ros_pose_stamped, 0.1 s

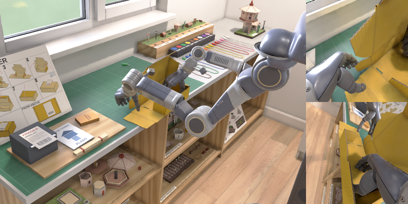R 566 -39 777, 1 0 -100, 49 87 0, 50, tips 15 14 124, 21 79 125, 4 79 125, -12 79 122, -28 81 109. L 638 173 800, -8 -33 -94, -97 23 0, 62, tips 15 -8 125, 21 -85 125, 4 -85 125, -13 -86 122, -28 -88 109. Base. Camera -199 1167 1572, 51 -70 -50, -78 -62 6
right_pose: {position: {x: 0.5662, y: -0.0389, z: 0.7771}, orientation: {x: 0.254, y: 0.967, z: 0.001, w: 0.004}}
right_gripper: {position: 0.0496}
right_thumb: {thumb_x: 0.0149, thumb_y: 0.0142, thumb_z: 0.1241}
right_index: {index_x: 0.0207, index_y: 0.0788, index_z: 0.1251}
right_middle: {middle_x: 0.0043, middle_y: 0.0787, middle_z: 0.1249}
right_ring: {ring_x: -0.0123, ring_y: 0.0790, ring_z: 0.1216}
right_little: {little_x: -0.0278, little_y: 0.0810, little_z: 0.1092}
left_pose: {position: {x: 0.6382, y: 0.1732, z: 0.7995}, orientation: {x: 0.611, y: -0.773, z: 0.108, w: 0.137}}
left_gripper: {position: 0.0619}
left_thumb: {thumb_x: 0.0149, thumb_y: -0.0084, thumb_z: 0.1248}
left_index: {index_x: 0.0211, index_y: -0.0852, index_z: 0.1253}
left_middle: {middle_x: 0.0038, middle_y: -0.0853, middle_z: 0.1253}
left_ring: {ring_x: -0.0125, ring_y: -0.0861, ring_z: 0.1218}
left_little: {little_x: -0.0276, little_y: -0.0877, little_z: 0.1095}
base: {forward: 0.0000, left: 0.0000, turn_left: 0.000}

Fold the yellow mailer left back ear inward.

right_pose: {position: {x: 0.5650, y: -0.0398, z: 0.7606}, orientation: {x: 0.253, y: 0.967, z: 0.000, w: 0.003}}
right_gripper: {position: 0.0343}
right_thumb: {thumb_x: 0.0114, thumb_y: 0.0235, thumb_z: 0.1233}
right_index: {index_x: 0.0209, index_y: 0.0816, index_z: 0.1260}
right_middle: {middle_x: 0.0034, middle_y: 0.0787, middle_z: 0.1259}
right_ring: {ring_x: -0.0123, ring_y: 0.0792, ring_z: 0.1216}
right_little: {little_x: -0.0279, little_y: 0.0811, little_z: 0.1092}
left_pose: {position: {x: 0.6111, y: 0.1691, z: 0.7988}, orientation: {x: 0.611, y: -0.773, z: 0.105, w: 0.135}}
left_gripper: {position: 0.0623}
left_thumb: {thumb_x: 0.0150, thumb_y: -0.0081, thumb_z: 0.1248}
left_index: {index_x: 0.0210, index_y: -0.0854, index_z: 0.1252}
left_middle: {middle_x: 0.0038, middle_y: -0.0855, middle_z: 0.1253}
left_ring: {ring_x: -0.0125, ring_y: -0.0863, ring_z: 0.1218}
left_little: {little_x: -0.0274, little_y: -0.0877, little_z: 0.1094}
base: {forward: 0.0000, left: 0.0001, turn_left: 0.000}
